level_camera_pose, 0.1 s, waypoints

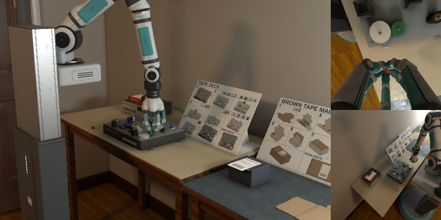R -54 575 1781, 0 100 0, 90 0 -44, 12, tips 0 -12 146, 12 -4 146, 9 12 146, -9 12 146, -12 -4 146. Base. Camera 1484, 0 26 96, 100 0 0
R487644695500600500590500456012t500500500i500500500m500500500r500500500l500500500 B500500500

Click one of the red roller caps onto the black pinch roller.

R488643700499600500590500456000t500507496i490504494m494492494r507492494l510504494 B501500500
